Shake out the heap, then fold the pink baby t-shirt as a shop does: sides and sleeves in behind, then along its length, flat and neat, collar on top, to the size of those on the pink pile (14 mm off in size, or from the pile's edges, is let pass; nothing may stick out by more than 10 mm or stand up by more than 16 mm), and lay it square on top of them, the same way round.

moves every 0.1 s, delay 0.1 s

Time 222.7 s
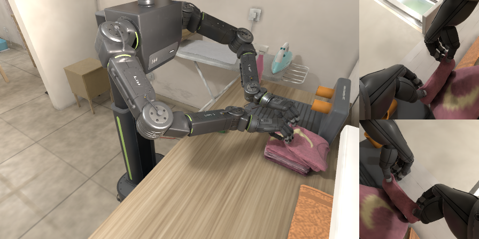C538 R597634395566568470569428490002t514534603i517550605m504549605r490545603l477545592e484602381 L611634416556568452462572558003t514468605i517451606m503452605r489459603l477458592e576589520

R490511505 L491511506
R490512505 L491511506
R491511505e498504502 L491511506
R492510505 L492511506
R493508504 L493509505
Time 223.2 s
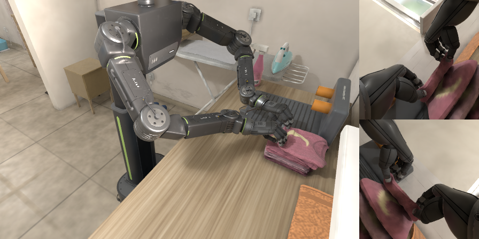C538 R594639397567568470569428490002t514535603i517550605m504549605r490545603l477545592e482605382 L608639418556568452462572558003t514468605i517451606m503452605r489459603l477458592e574592521

R494507503 L495507504
R495504502 L496504502
hold
R498500501
L499499501
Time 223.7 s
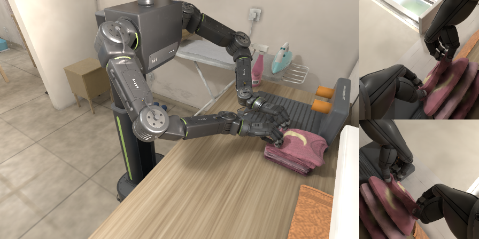C538 R592641398567568470569428490002t514535603i517550605m504549605r490545603l477545592e481606382 L606641419555568452462572558003t514468605i517451606m503452605r489459603l477458592e574594522

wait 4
R498499501 L498500501
R497500501 L497500502500500499500
R495501503499500499500 L495501503
R494502504 L494502504499500499500
R493502504499500499500 L493502505499500499500
R492502504 L493502505
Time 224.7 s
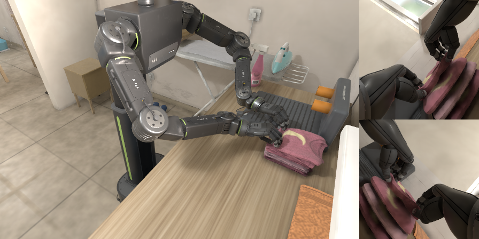C538 R591642399567568469568428490002t514535603i517550605m504549605r490545603l477545592e481607382 L605642420556568452463572558003t514468605i517451606m503452605r489459603l477458592e573594522

R492502504499500499500 L493502505e500500501
R493503504 L493503505499500499500
R493503504499500499500 L493503504
R493503504 L494503504499500498500t500490497i500509497
R494502504500500499500 L495502504t500489496i500510497m501504499
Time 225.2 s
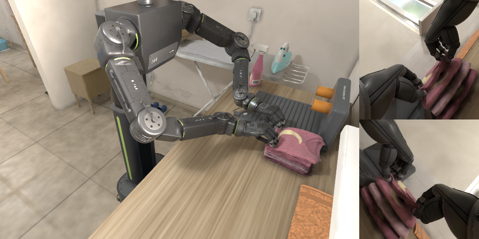C538 R589643400568566469568427491002t514534603i517550605m504549605r490545603l477545592e479608383 L603643421557566451464573557003t514468605i517451606m503452605r489459603l477458592e573595523

R495501503500500499500 L496502503t500487495i500511496m501505498
Lt500485494i499512496l500501500
R498500501 L498501501t500484493i499513495m500506497r500501500
Lt500482493i498514495
hold
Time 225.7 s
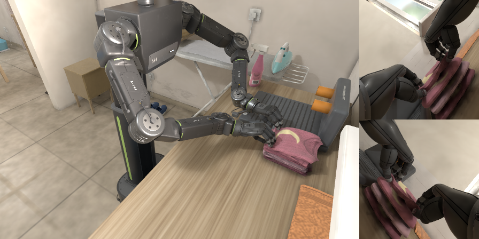C538 R587644401568566468567426491002t514534603i517550605m504549605r490545603l477545592e478609383 L601643422558565451465574557003t515467604i518451607m503452605r489459603l477458592e573596524

hold
L499500501
Li500515494
R500498500 L500499501m501507497
Lt501482492
R500496499 L500497500
R500496499 L500496500
R500495499 L500496500i500515495
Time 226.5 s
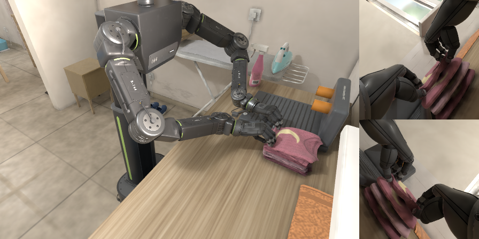C538 R588643401568566468567426491002t514535603i517550605m504549605r490545603l477545592e478609383 L601643422558565451465574557002t514466604i517450606m504452605r489459603l477459592e573596524

L500496500
hold
R499498500 Lt499488495i499512496m500505498
Lt499492497i499509497m500504499r501501499
hold
hold
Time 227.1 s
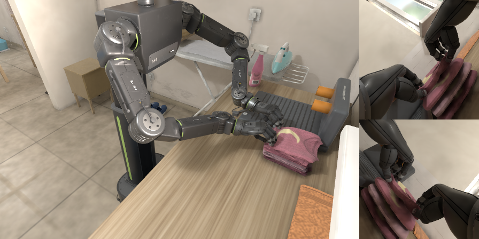C538 R588642401568566468567426491002t514535603i517550605m504549605r490545603l477545592e478609382 L602642422558565451465574557003t514468605i518451607m504453606r490460602l477459592e573595524

Lr500501500
hold
R499500500
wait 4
R498499501 L498499502
R497499502 L497499503
R496499502 L496500503
R496499503 L496500503
hold
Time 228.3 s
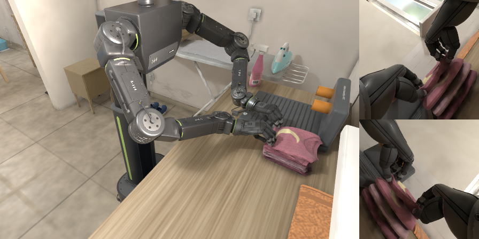C538 R588642401568566468567426491002t514535603i517550605m504549605r490545603l477545592e478609382 L601642422558565451465574557003t514468605i518451607m504453606r490460603l477459592e573595525

R497499502 L497499502
hold
hold
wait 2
Rt500507497i500492497m500498498r500502500l500503500 Lt499495498i499505498m500501499r500497500l499497500
Rt499498500i501499499m500501499r500506500l500505500 Lt498502499i500500498m499497499r499490501l499493500
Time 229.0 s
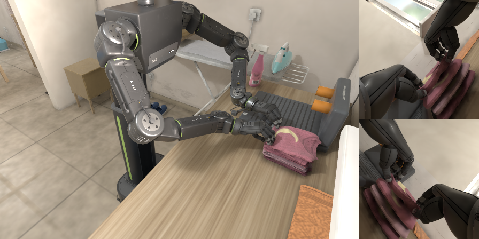C538 R587642402568566468567426491002t514535603i517550605m504549605r490545603l477545592e477609382 L600642423558565451465574557003t514468605i518451607m504453606r490460603l477458592e573596525

Rt498491502i501503500m500504500r500508499l500507500 Lt498506500i500496499m499494500r500485501l499487501
Rt498491502i500504500m500504501r500507500l500506500 Lt498507500i500495499m500494500r500489500l500491500
Rt498492501l500506500 Lt499506500m500496500
Rr500502500 Lm500499500r500499499l501497499
hold
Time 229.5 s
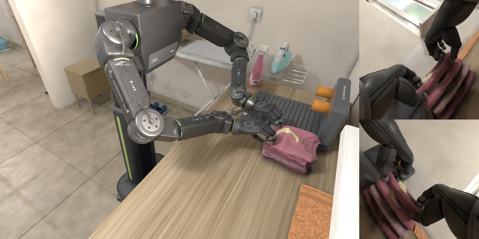C538 R587642402568566468567426491015t513526604i517554605m504554605r490553602l476554592e477609382 L600642423558565451465574557016t513474604i518446605m503446605r489446603l476447592e573596525

Rt500495500i500502500m500502500r500503500l500503500 Lt499505500i500498500m500498500r500498500l500495500
R499498500t500493500i500504500m500504500r500505500l500505500 L499498500t499507500i500496500m500496500r500496500l500494500
R499496501i500503500r500503500l500503500 L499496501i500497500m500497500r500497500l500497500
R498495501t500489500i500507500m500507500r500507500l500507500 L498495502t500511500i500493500m500493500r500493500l500493500
R496494502t500493500i500503500m500503499r500503500l500503500 L496494502t500507500i500497500m500497500r500497500l500497500
R494494503t500488500i500507500m500507500r500507500l501507500e500496496 L494494503501500501500t501511500i500493500m500493500r500493500l500493500
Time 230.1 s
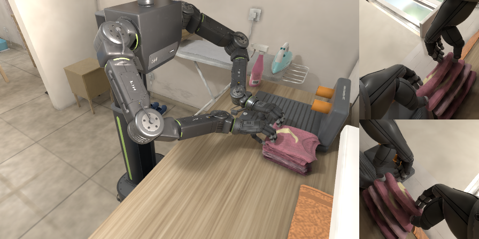C538 R587641402568566468567426491027t512519604i517558605m504558605r490559602l476560592e477609382 L600641423558565451465574557027t512482604i518442605m503442606r489441602l477440592e573595526

R492493505501500501500t500492500 L493493505501500502500t501509500
R492492504502500503500t500499500 L493492505502500503500t501503500
R493490504503500505500t500503500 L494490505503500505500t500497500
R494487502505500508500t500504500 L495487504505500507500t500495500e507483504
R494485502506500510500 L496485504506500509500
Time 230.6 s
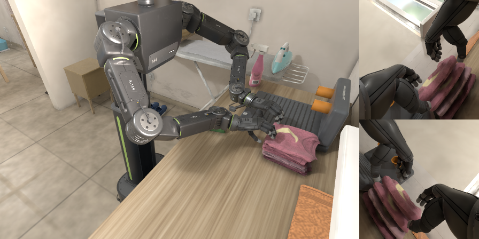C538 R584639403567568470569428490042t512511604i517565605m504565605r490566602l477567592e476607380 L598639425556568452462572559043t513491604i518435605m503435606r489435602l477433592e574593528

R496484501507500511500 L498483503507500510500
R499484499507500511500 L500484501507501511500
R502484497508500512500 L503484499508501512500
R505483495508500512500 L505484498508500513500
R506483494509500513500 L507483496509500513500
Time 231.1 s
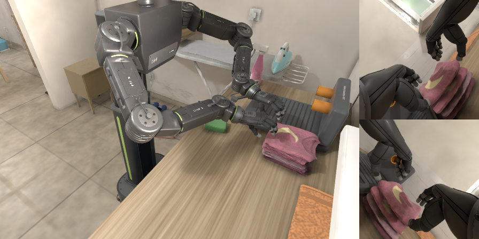C538 R583633403555580476579440483040t512513604i517565605m504565605r490566602l477567592e478600376 L598633426545580459453560565040t513487604i518435605m503435606r489435602l477433592e577585529

R507483493509500513500 L508483496509500513500
R507483493509500513500e514472493 L509483496508500513500
R507484493508499512500 L509484496508500512500
R506486493507500511500 L509486496507500511500e505470488
R505487494506500509500 L508487496506500510500e503475489
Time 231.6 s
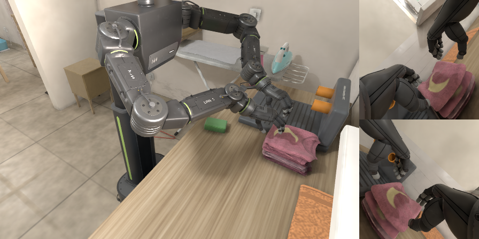C538 R586627401540591487588458477040t512513604i517565605m504565605r490566602l477567592e483590373 L601627424529591469443542571040t513487604i518435605m503435606r489435602l477433592e580574527

R504490495505500507500 L505490497505500507500e502481492
R503492497503500505500 L504492498503500505500e501488494
R501496498502500503500 L501496500502500503500e501491494
Le500496498
hold
